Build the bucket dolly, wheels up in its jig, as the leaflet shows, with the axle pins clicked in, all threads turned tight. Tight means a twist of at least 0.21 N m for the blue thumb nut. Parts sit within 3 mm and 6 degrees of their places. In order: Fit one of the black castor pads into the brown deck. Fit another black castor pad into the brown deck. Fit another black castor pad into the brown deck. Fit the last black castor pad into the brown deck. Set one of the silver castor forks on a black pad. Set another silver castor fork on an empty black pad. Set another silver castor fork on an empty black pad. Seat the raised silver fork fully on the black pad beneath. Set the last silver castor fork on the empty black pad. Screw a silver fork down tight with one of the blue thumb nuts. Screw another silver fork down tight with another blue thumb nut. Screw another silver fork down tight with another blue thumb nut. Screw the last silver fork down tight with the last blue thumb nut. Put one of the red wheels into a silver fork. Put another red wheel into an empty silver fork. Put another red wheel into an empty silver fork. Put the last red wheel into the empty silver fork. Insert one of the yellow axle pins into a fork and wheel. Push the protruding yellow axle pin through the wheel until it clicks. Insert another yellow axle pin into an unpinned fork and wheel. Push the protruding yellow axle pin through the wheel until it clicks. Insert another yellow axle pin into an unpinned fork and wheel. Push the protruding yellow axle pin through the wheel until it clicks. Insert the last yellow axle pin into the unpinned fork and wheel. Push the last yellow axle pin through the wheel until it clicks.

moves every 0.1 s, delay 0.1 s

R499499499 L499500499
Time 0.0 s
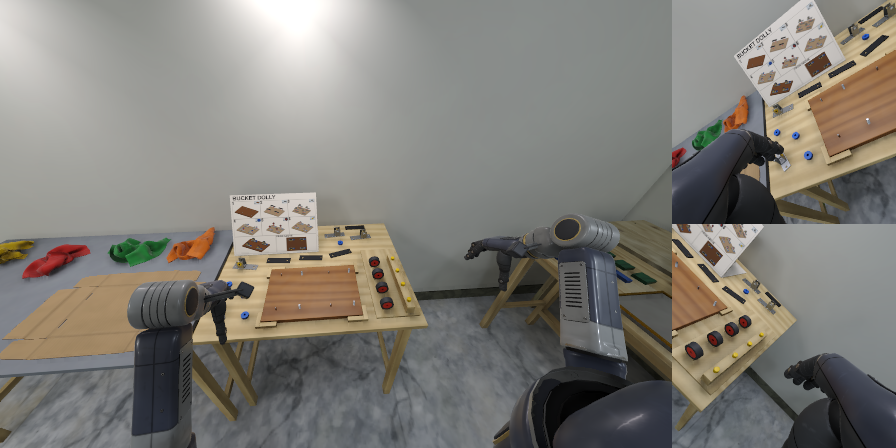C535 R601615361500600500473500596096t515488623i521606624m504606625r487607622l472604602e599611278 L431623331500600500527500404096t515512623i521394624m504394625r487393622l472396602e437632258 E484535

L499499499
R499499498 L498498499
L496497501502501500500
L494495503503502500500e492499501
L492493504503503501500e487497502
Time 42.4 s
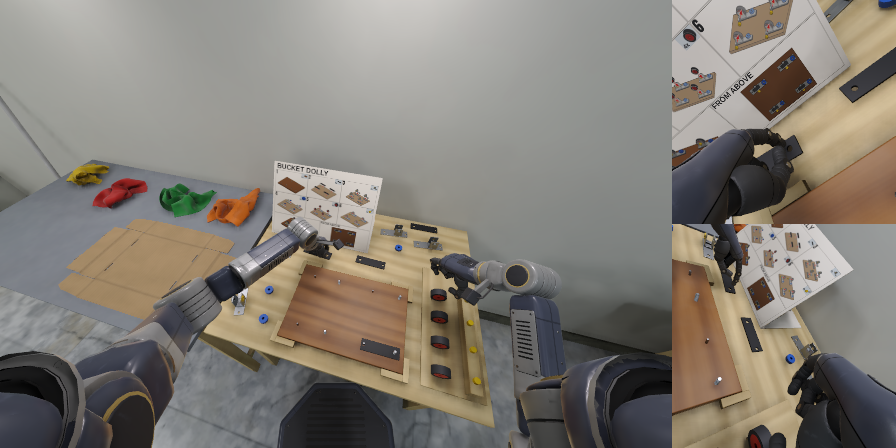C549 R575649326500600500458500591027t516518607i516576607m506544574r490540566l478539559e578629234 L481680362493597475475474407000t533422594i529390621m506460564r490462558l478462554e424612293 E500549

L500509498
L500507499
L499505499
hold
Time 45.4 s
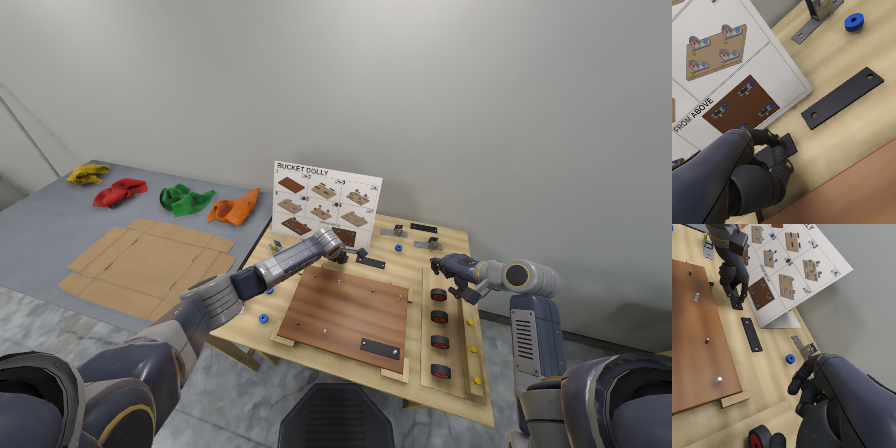C549 R575649327500600500458500591027t516518607i516576607m506544574r490540566l478539559e579628235 L501682358494597477476476406000t533422594i528391622m506460564r490462558l478462554e436612297 E500549

L522503492
L521503492i503501500
L521503492
L521503492
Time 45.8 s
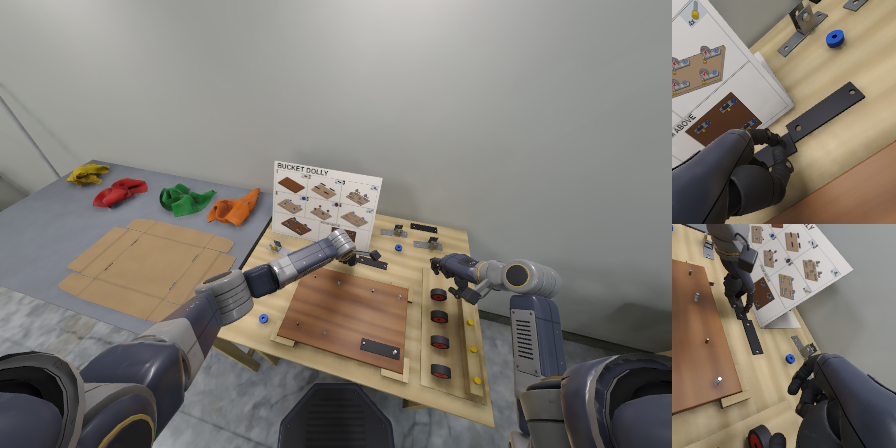C549 R575649327500600500458500591027t516518607i516576607m506544574r490540566l478539559e579628235 L510682356494597477476476406000t533422594i529391621m506460564r490462558l478462554e443611299 E500549

L521503492i502502501
L521503492
L522503492i502502501
L521503492
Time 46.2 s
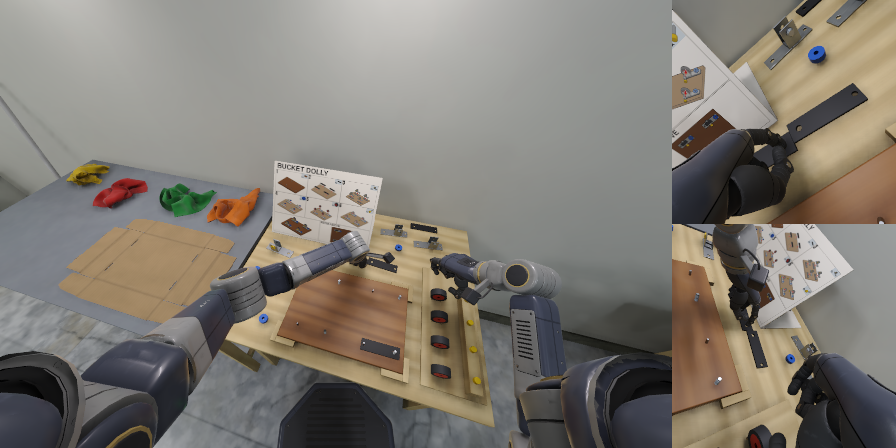C549 R575649327500600500458500591027t516518607i516576607m506544574r490540566l478539559e579628235 L520682354494597477476476406000t533422594i529390621m506460564r490462558l478462554e450609300 E500549

L521503492i502502501
L521503492
L521503491
L521503491i501502501
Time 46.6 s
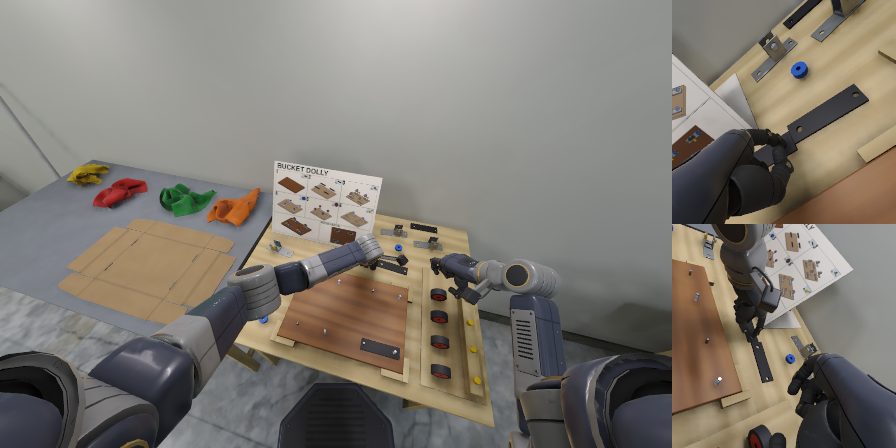C549 R575649327500600500458500591027t516518607i516576607m506544574r490540566l478539559e579628235 L529682352494597477476476406000t533422594i529390621m506460564r490462558l478462554e459607301 E500549

L521503492
L520503492
L517503493i502502500
L513502493i502502500
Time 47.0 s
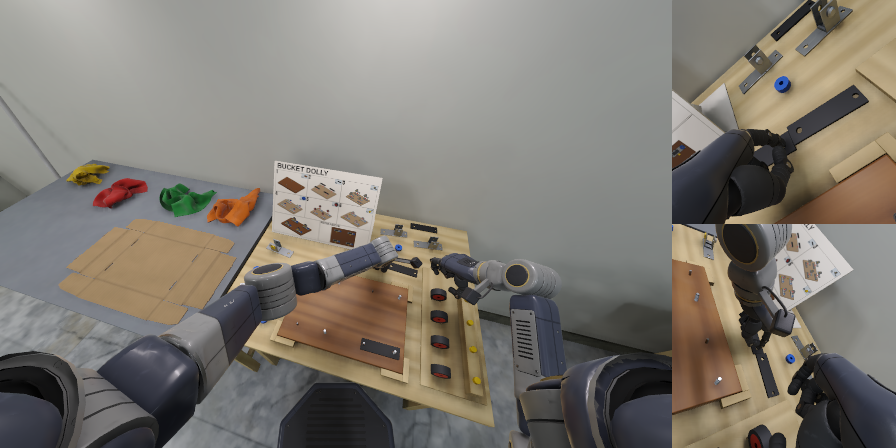C549 R575649327500600500458500591027t516518607i516576607m506544574r490540566l478539559e578628235 L538682350494597477476476406000t533422594i529389621m506460564r490462558l478462554e467605300 E500549

L506501495i502503500
L500500497i502504501
L498497498e499496503
L498493497i500504502
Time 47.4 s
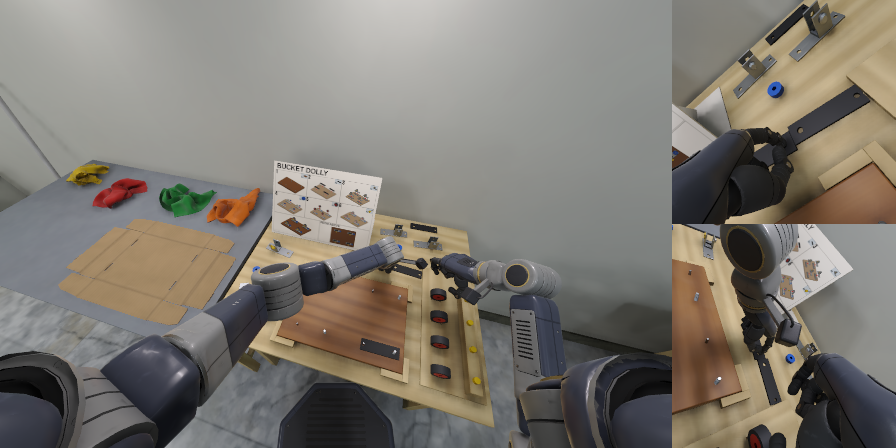C549 R574649326499600500458500591027t516518607i516576607m506544574r490540566l478539559e578628234 L539682349494597476475475406000t533422594i531391621m506460564r490462558l478462554e468604300 E500549

L499486498i499501501
L499480499i498498500
L499484499
Li499498499
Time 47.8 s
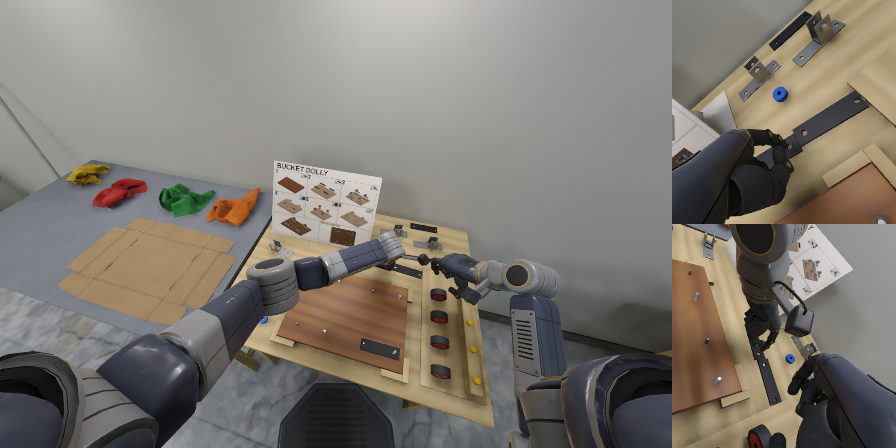C549 R574649326499600500458500591027t516518607i516576607m506544574r490540566l478539559e578628234 L539676349493597475475475407000t533422594i529391622m506460564r490462558l478462554e466603302 E500549

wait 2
L499499499
Lt500504505i499500500
Lt498521520i495501502m500499503r500500501
Lt491554531i491503502m500498506r500500502l501500502
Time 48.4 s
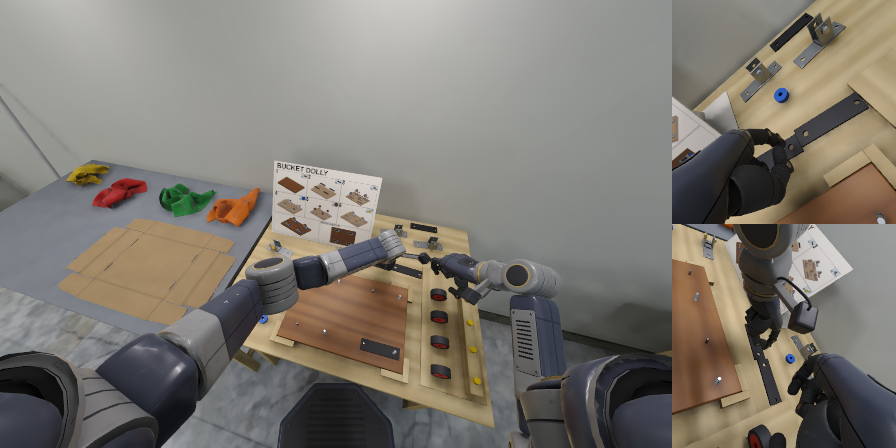C549 R574649326499600500458500591027t516518607i516576607m506544574r490540566l478539559e578628234 L539675349493597475475474407000t533424598i528390621m506460564r490462558l478462554e466603302 E500549

Lt487579523i490505502m501499507r500499505l501499503
Lt487558510i492504501m501497507l501500502
Lt490539497l501500502
Lt494518496m500498503r500499502
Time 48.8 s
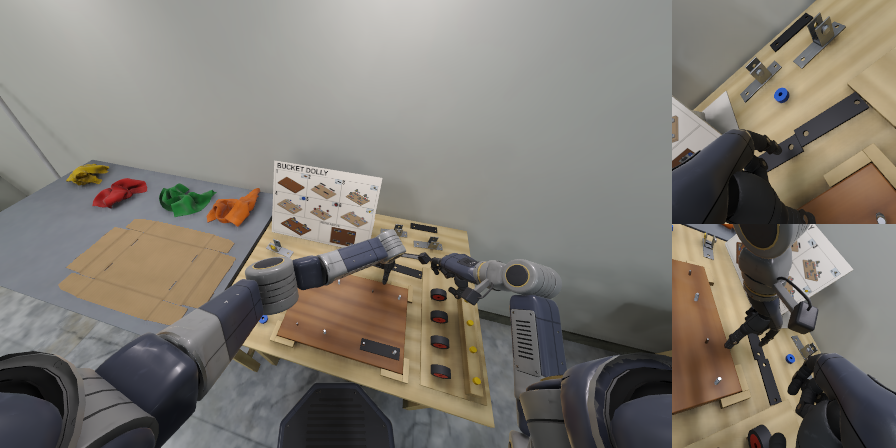C549 R574649326499600500458500591027t516518607i516576607m506544574r490540566l478539559e578628234 L539675349493597475475474407058t519499626i517394624m507458573r490461563l479462557e466603302 E500549

Li499500500
Ll500499501
Lr500499501
Lt500499501i500505502r500499502l500499501
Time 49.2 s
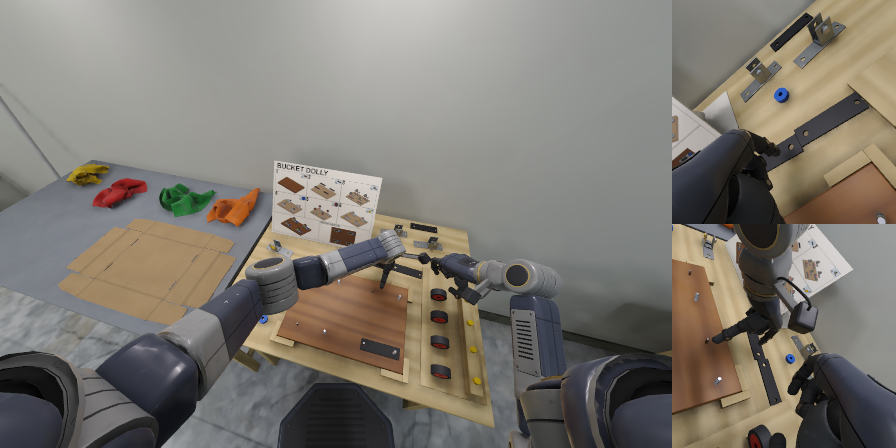C549 R574649326499600500458500591027t516518607i516576607m506544574r490540566l478539559e578628234 L539675349493597475475474407072t515512623i515394624m506456574r490460565l479461559e466603302 E500549

L497500503502500500500t500490502i500515502
L494500509503501499500t500488502i500516500r500500501
L491501517506501498500t500486501i500512496
L487502524509501497500i500511486
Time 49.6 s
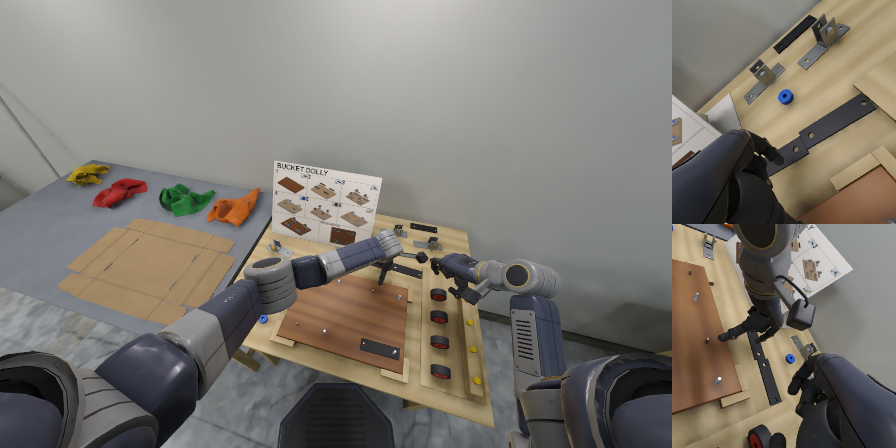C549 R574649326499600500458500591027t516518607i516576607m506544574r490540566l478539559e578628234 L537676354494598480474479406051t515500626i515412624m506456574r490460566l479461559e464603302 E500549

L485504528511501497500i501511483
L484506530513502496500t500499497i501508488
L488510523511502496500t500495492i500502495
L493513513508501497500t501489484i500501499
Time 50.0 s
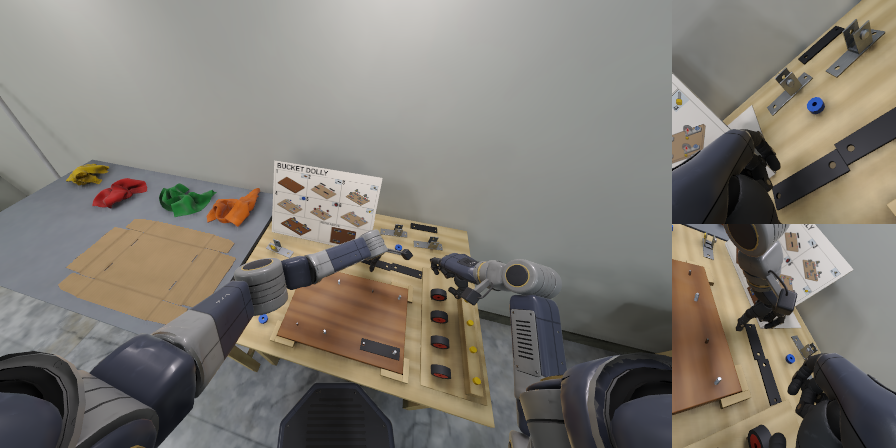C549 R575649326500600500458500591027t516518607i516576607m506544574r490540566l478539559e578628234 L532679366499600496471496404039t516494622i516424608m506456574r490460566l479461559e460605302 E500549

L496510505t500490485
Lt500494494i500502499
Lt499497504i501507498m500500498r500500498l500500499
Lt500501500i500500501m499500500r500500499l500500501
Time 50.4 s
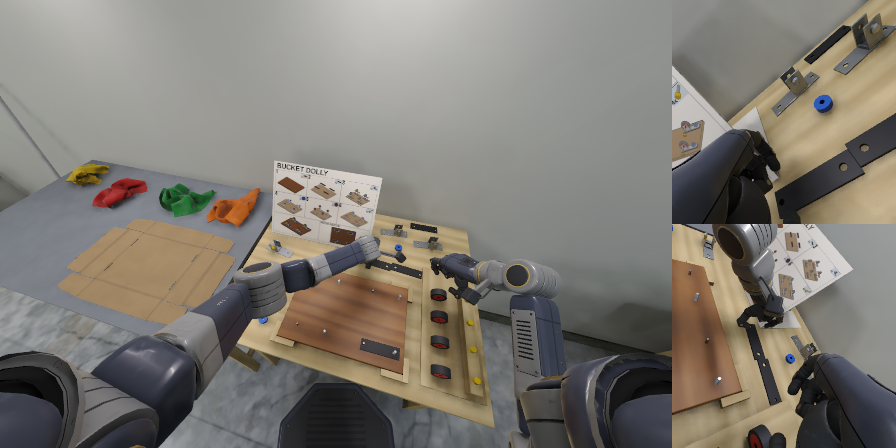C549 R575649326499600500458500591027t516518607i516576607m506544574r490540566l478539559e578628234 L531682368500600500471500404027t516483611i517426607m506456574r490460566l479461559e460606301 E500549

Lt501499495i500498501r500500501l500500501
Lt501500494m500500501r500500501
Lt500499497
L499499499t499500500
Lt500499500
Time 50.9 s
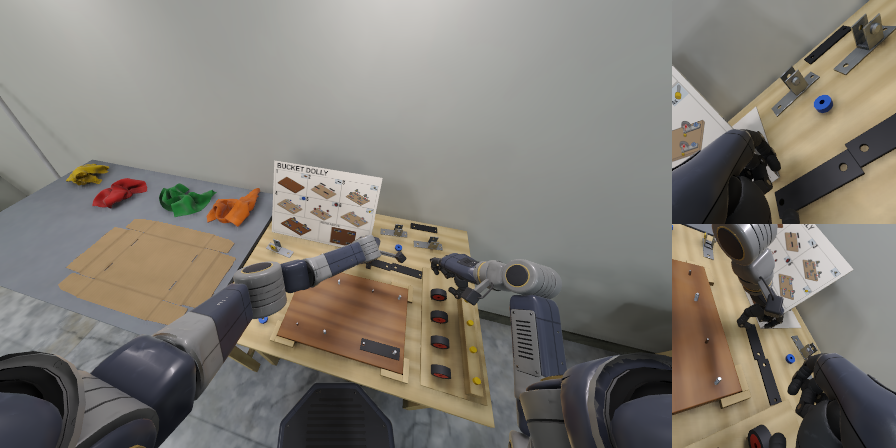C549 R575649326499600500458500591027t516518607i516576607m506544574r490540566l478539559e578628234 L531682368500600500471500404027t516482607i517424608m506456574r490460566l478461560e460606301 E500549

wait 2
L500506500501502500500
L501513501501504500500
L500516500500504500500
L499514500
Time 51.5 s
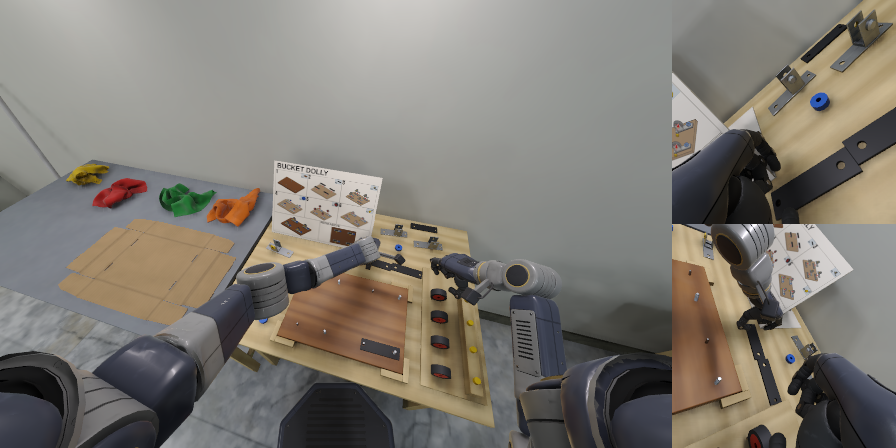C549 R575649326499600500458500591027t516518607i516576607m506544574r490540566l478539559e578628234 L531686369500600500467500406026t516482607i517424608m506456574r490460566l478461560e463606300 E500549

L499510499
L499506499
L499503499
hold
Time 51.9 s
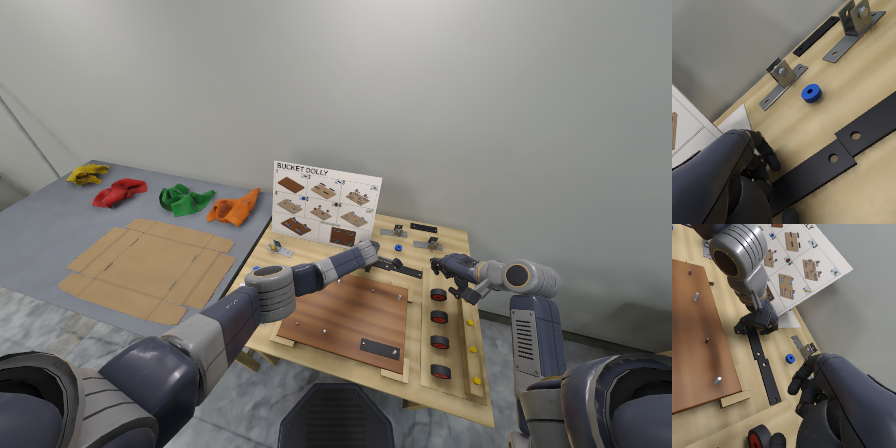C549 R574649326499600500458500591027t516518607i516576607m506544574r490540566l478539559e578628234 L531690369500600500466500406026t516482607i517425607m506456574r490460566l478461560e466606299 E500549

hold
hold
Lt500495500i500505500
hold
Li500505500
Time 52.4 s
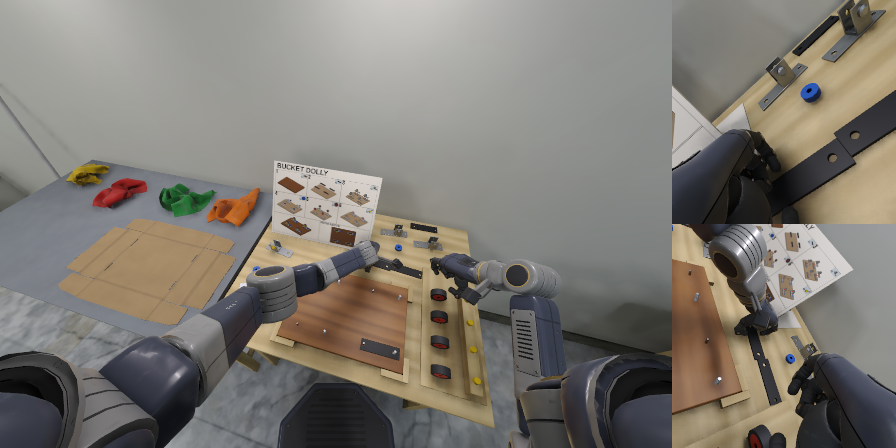C549 R574649326499600500458500591027t516518607i516576607m506544574r490540566l478539559e578628234 L531690369500600500466500406021t516478607i517428607m506456574r490460566l478461560e466606299 E500549

Li500505500
Li500505501
Lt501498499i501505500
Lt500501500i500501500
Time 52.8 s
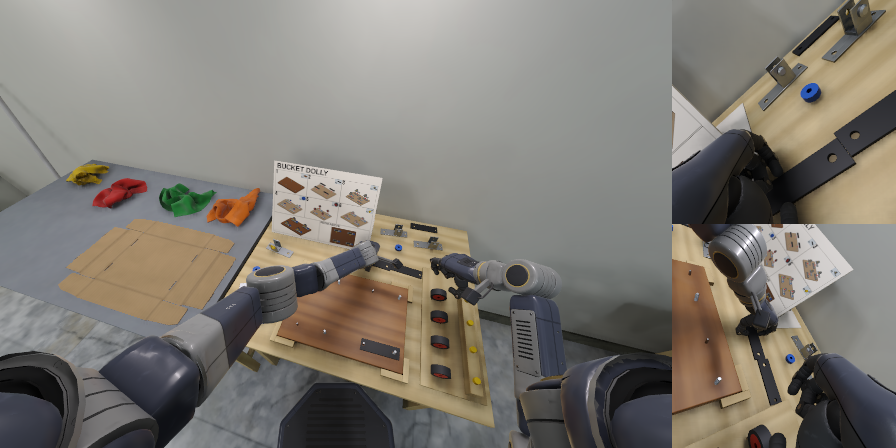C549 R575649326499600500458500591027t516518607i516576607m506544574r490540566l478539559e578628234 L531690369500600500466500406017t517477606i517433608m506456574r490460566l478461560e466606299 E500549

Lt500497499i500503498m500500499r500500499l501500499
Lm500500497r500500498l501500497
Lt500495499i500504499r500500497
Li501505499m500500497
Li501506498m500500497r500499498l500499498
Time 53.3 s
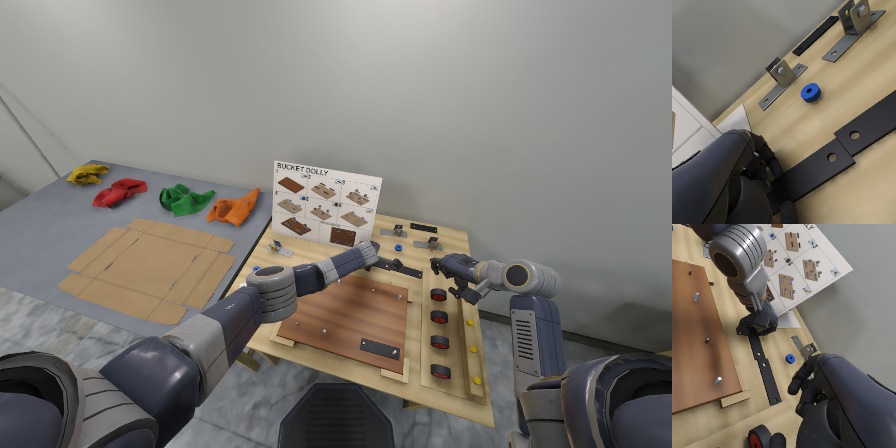C549 R575649326499600500458500591027t516518607i516576607m506544574r490540566l478539559e578628234 L531690369500600500466500406016t517475607i517433608m506456571r490460563l479461557e466606299 E500549

Lt500495498i501507497m500500497r500499498
L499496499
L498489499t500494498i501508497m500500498r500499498l500500498e492497505
L497483497500503500500e483498507
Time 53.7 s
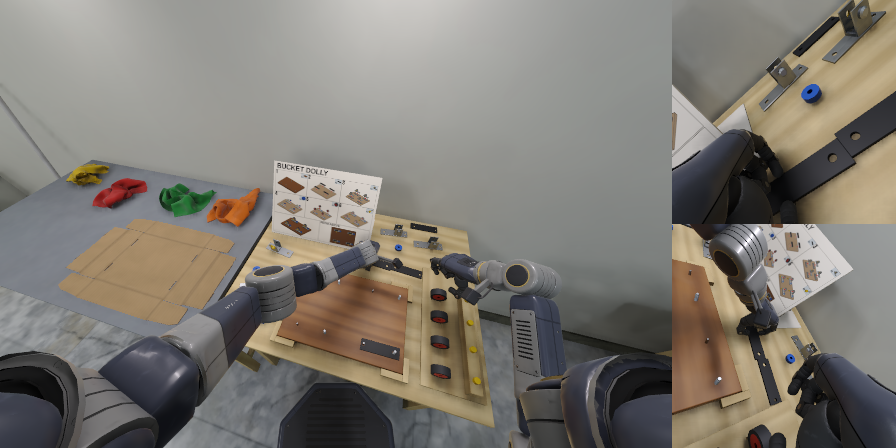C549 R574649326499600500458500591027t516518607i516576607m506544574r490540566l478539559e578628234 L531688369500600500466500406016t517475607i517433608m506456568r490459561l479460555e464606300 E500549

L495479495500508500500t501492497i502510496m500500498r500499498l500499498e475501507
L493479491500513500500t501491496i502511495r500499498e470503505
L491479488500517500500e468503503
L489481487499519499500t500489496i502512495m500499498r499500498l500500499e468502501
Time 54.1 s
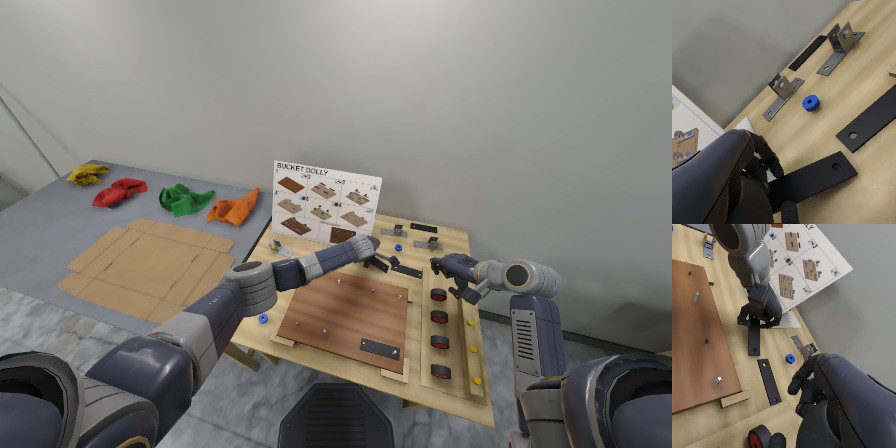C549 R574649326499600500458500591027t516518607i516576607m506544574r490540566l478539559e578628234 L529679366500600501450501413016t518475607i517433608m506456566r490458559l478459553e451607302 E500549

L488484486499519499500e471500500
L488487485499519500500t500488495i502513494m500499498r500499498l500500498
L488490485499520500500
L487492485499520499500
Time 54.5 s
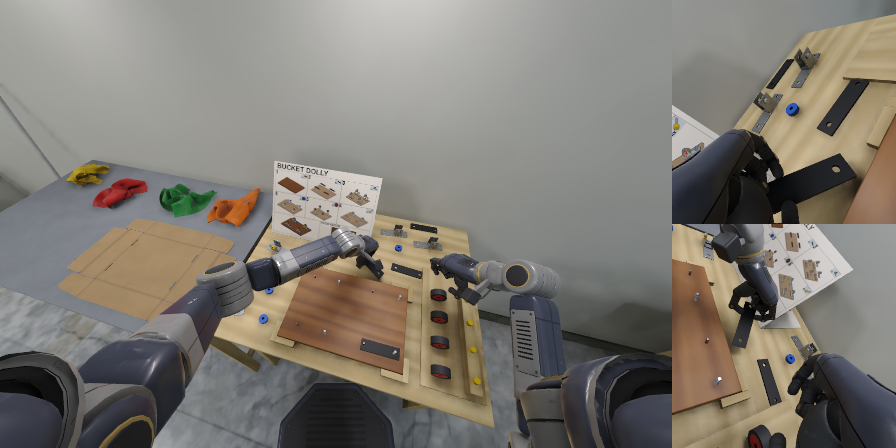C549 R575650326499600500458500591027t516518607i516576607m506544574r490540566l478539559e578629234 L524674360500600500427500432016t517476608i517434608m506455564r490457557l478459552e439607302 E500549

L487494485499519499500
L487495484499519500500
L488496484499519500500
L488496485499519500500
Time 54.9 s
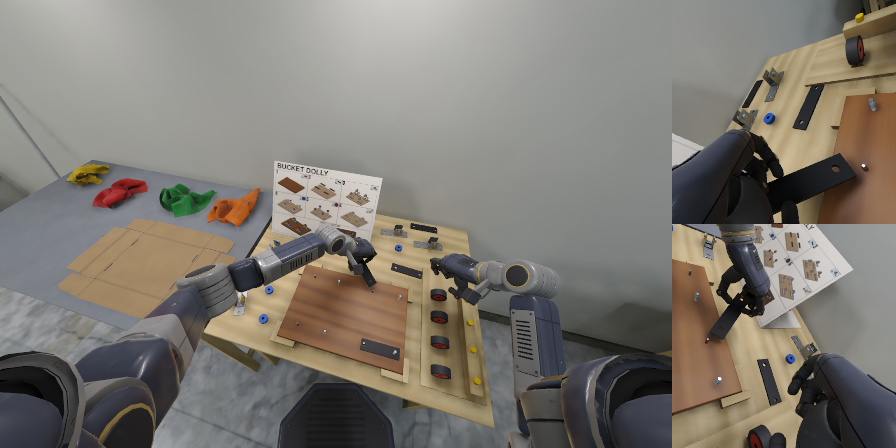C549 R575650326499600500458500591027t516518607i516576607m506544574r490540566l478539559e578629234 L519672353501600499410500456016t517476608i517434608m506455564r490457557l478459551e432608300 E500549

L488497485499519500500e490498500
L488498485499519500500e492498500
L488498486500520500500e495499500
L488498486500520500500
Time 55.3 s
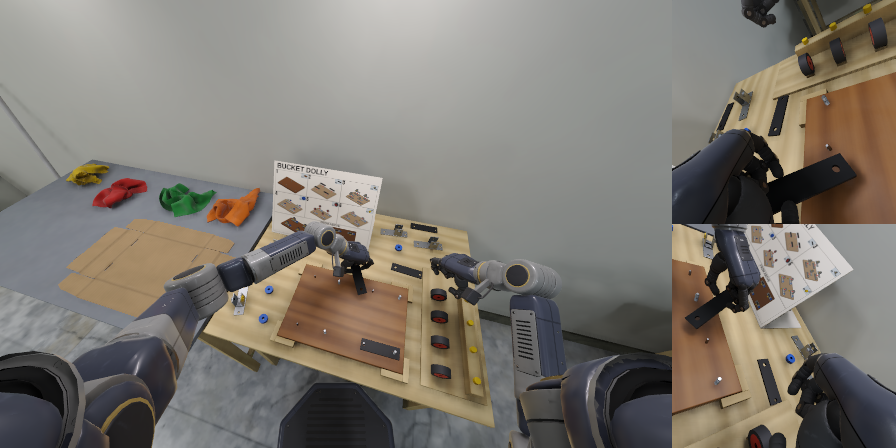C549 R575649326499600500458500591027t516518607i516576607m506544574r490540566l478539559e578628234 L514671347500600498401500484016t517476608i517434608m506455564r490457557l478459551e428607299 E500549

L488498486499519500500
L488498486499519500500
L488499486499519501500
L488500486499519501500
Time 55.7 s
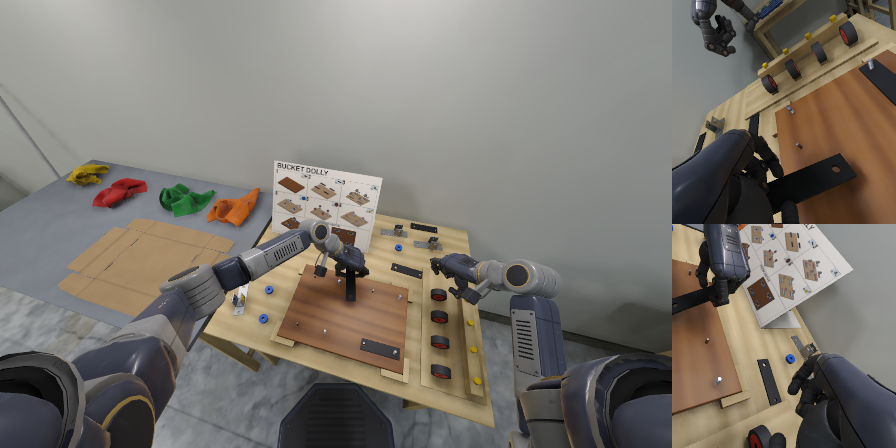C549 R575649326499600500458500591027t516518607i516576607m506544574r490540566l478539559e578628234 L509670341499600497401499513016t517476608i517434608m506455564r490457557l478459551e426607299 E500549

L489499486499519501500
L489499485499519500500e501494505
L489500485499519500500
L488500486500519501500
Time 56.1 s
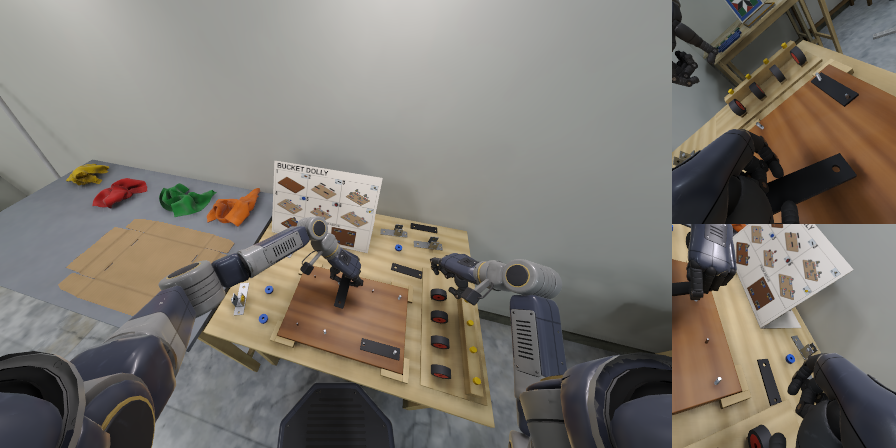C549 R575649326500600500458500591027t516518607i516576607m506544574r490540566l478539559e578628234 L504671335498600497409499541016t517476608i517434608m506455564r490457557l478459551e427605301 E500549

L489499486500519501500t499487494m500500499r499500499l500499500
L489499485499519501500
L489500485499519501500
L488500485499519501500
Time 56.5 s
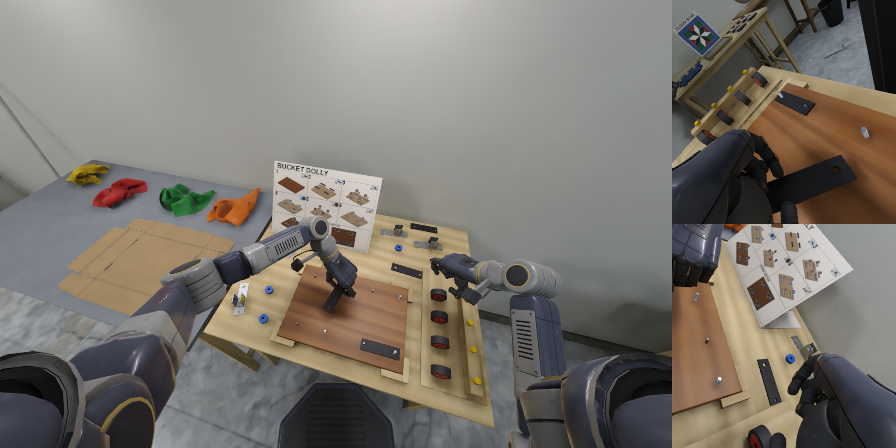C549 R575649326500600500458500591027t516518607i516576607m506544574r490540566l478539559e578628234 L499671329496600497424499565016t516475608i517433608m506455563r489457556l478458551e428604302 E500549

L488500485500519501500
L488500485500519501500e502495504
L488500485499519501500e502494505
L488500485499519501500e502496504
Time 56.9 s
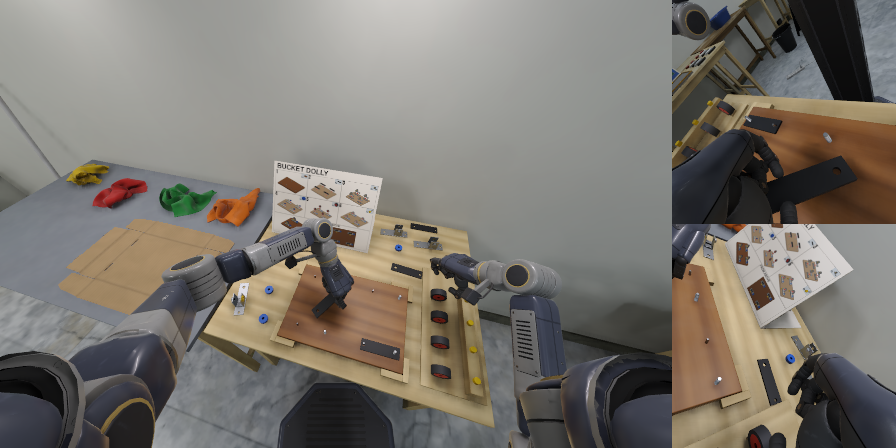C549 R575649326500600500458500591027t516518607i516576607m506544574r490540566l478539559e578628234 L494671323494600498447498584016t516475608i517433608m506455563r489457556l478458551e428602303 E500549

L488500484500519501500e501498502
L488501484500519500500e500498501
L487501483500519500500e500498501
L487501483500519501500e499498501
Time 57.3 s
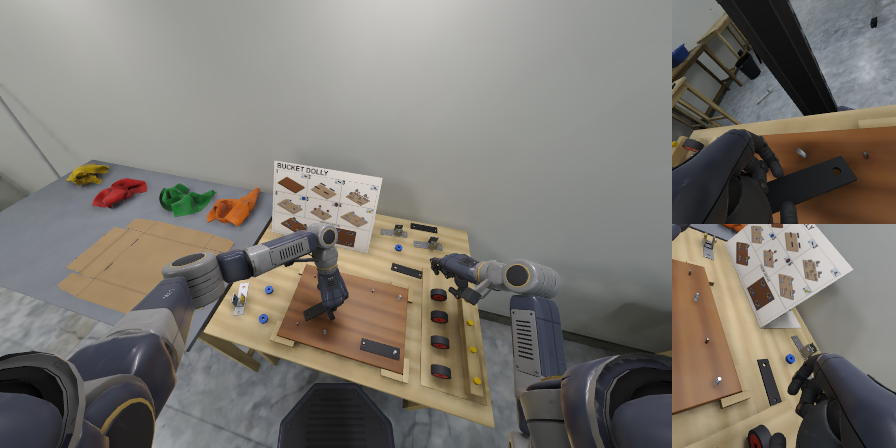C549 R575649326500600500458500591027t516518607i516576607m506544574r490540566l478539559e578628234 L489671316493600500474498596016t516475608i517433608m506455563r489457556l478458551e427602304 E500549

L487502483500519501500e499499501
L486503482500519501500e498499500
L486504482500518501500
L487507483500518501500
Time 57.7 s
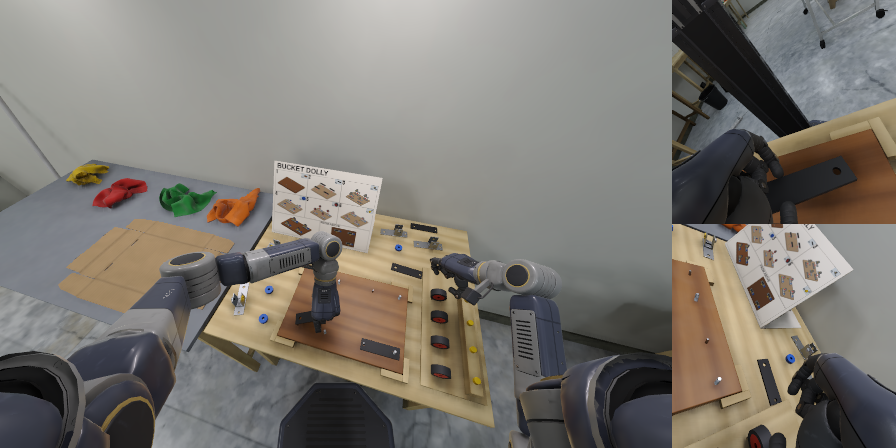C549 R575650326500600500458500591027t516518607i516576607m506544574r490540566l478539559e578629234 L483673309492600503502497600016t516475608i517433608m506455563r489457556l478458551e426601303 E500549

L488511485500517501500
L491512489500514501500
L496511494500510501500
L499508498500506500500
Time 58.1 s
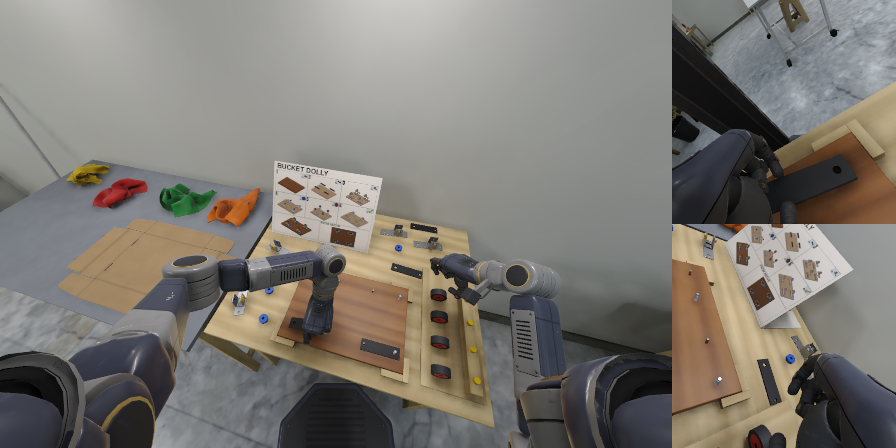C549 R575650326500600500458500591027t516518607i516576607m506544574r490540566l478539559e578629234 L480678305492600505523497597016t516475608i517433608m506455563r489457556l478458551e427603303 E500549

hold
L499500499
L499500499500500500500
hold
hold
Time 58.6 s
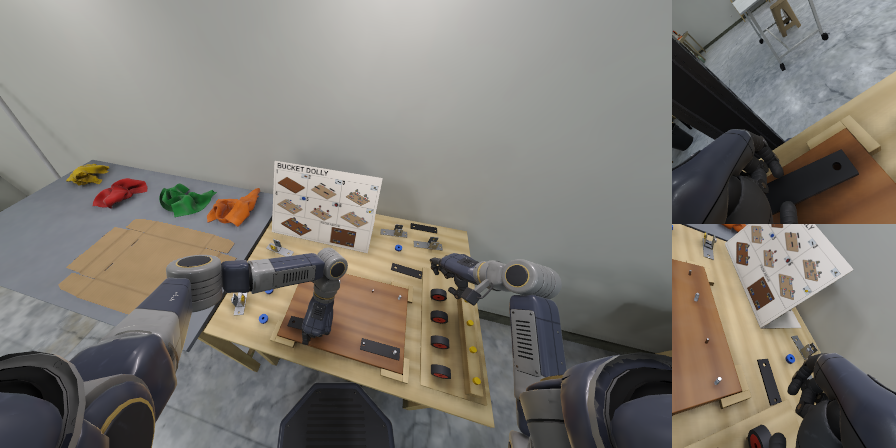C549 R575650326500600500458500591027t516518607i516576607m506544574r490540566l478539559e578629234 L480679305492600504526498597016t516475607i517433608m506455563r489457556l478458551e428603303 E500549

hold
hold
hold
L500500499
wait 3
L500499499501500504500
L500499499502500507500
L500499499502499508500
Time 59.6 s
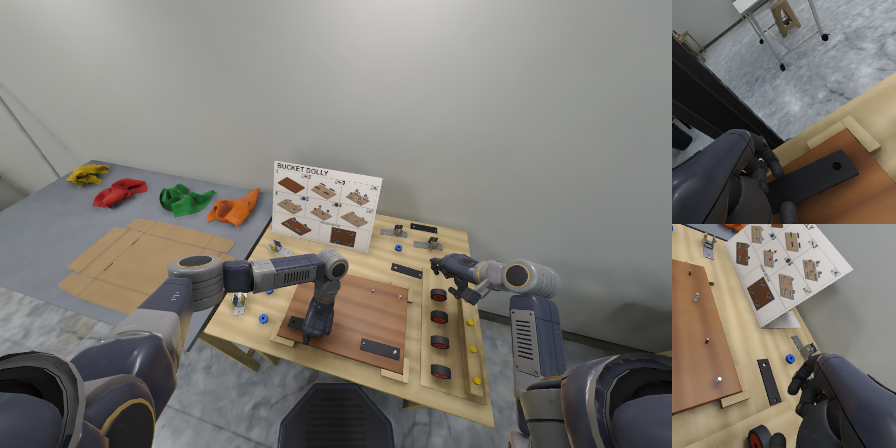C549 R575649326500600500458500591027t516518607i516576607m506544574r490540566l478539559e578629234 L480679305488599505526498597016t516475607i517433608m506455563r489457556l478458551e431603304 E500549

L500499498502499509500
L500499498502500509500
L500499499502500508500
hold
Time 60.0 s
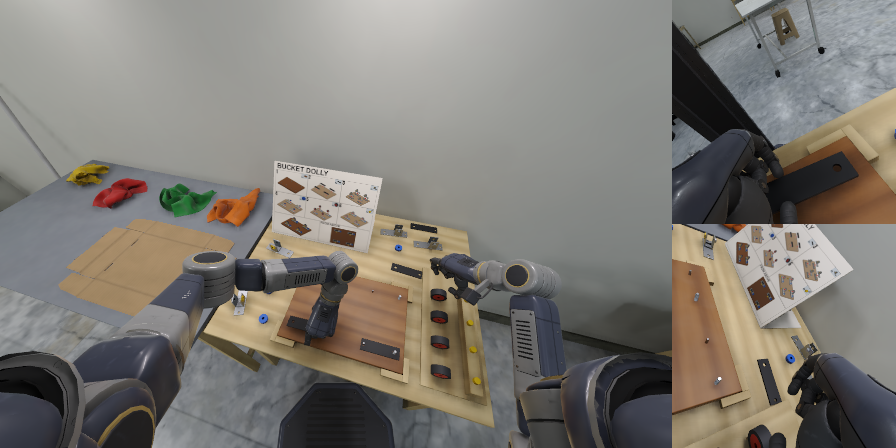C549 R575650326500600500458500591027t516518607i516576607m506544574r490540566l478539559e578629234 L480679304475597508525499597016t516475607i517433608m506455563r489457556l478458551e436602305 E500549

hold
L499499499500500500500
hold
L500500499500500501500
L500501498501500504500e510497504
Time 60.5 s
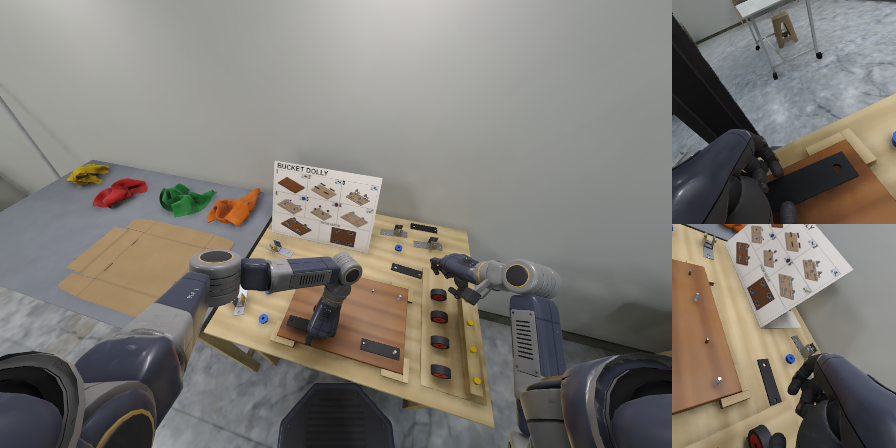C549 R575650326500600500458500591027t516518607i516576607m506544574r490540566l478539559e578629234 L480678304473596508525499597016t516475607i517433608m506455563r489457556l478458551e437602306 E500549

L501502497501500507500
hold
L500501499
L499502499500499500500
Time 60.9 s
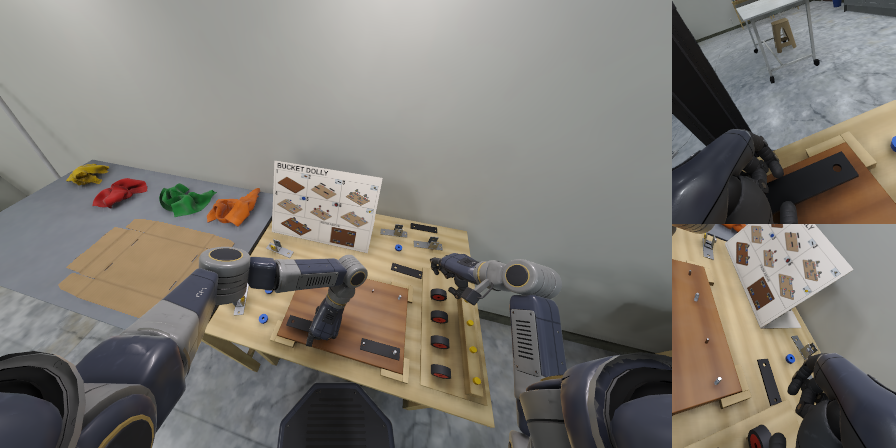C549 R575649326499600500458500591027t516518607i516576607m506544574r490540566l478539559e578628234 L480679304466594509525500597016t516475607i517433608m506455563r489457556l478458551e441601306 E500549

L499504499
L499506499500500500500t502487494
L499507499
L500507499
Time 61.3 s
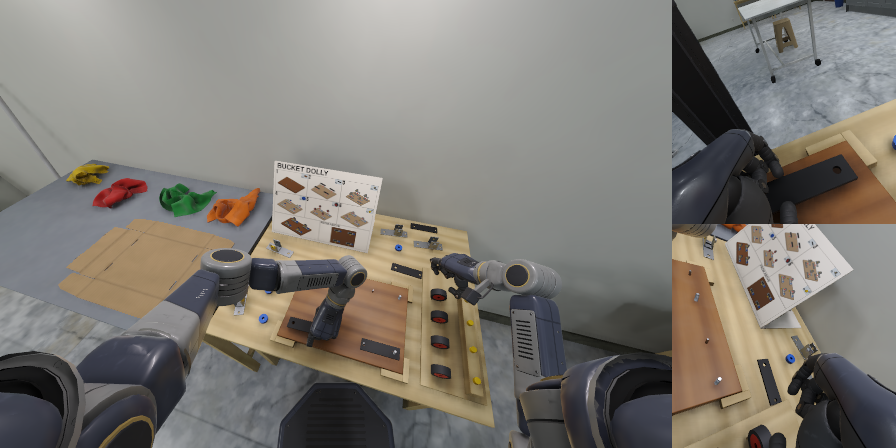C549 R575649326500600500458500591027t516518607i516576607m506544574r490540566l478539559e578628234 L480681304466594509524500597016t517475607i517433608m506455563r489457556l478458551e442602306 E500549

L500507499
L499507499
L499507499
L499506499
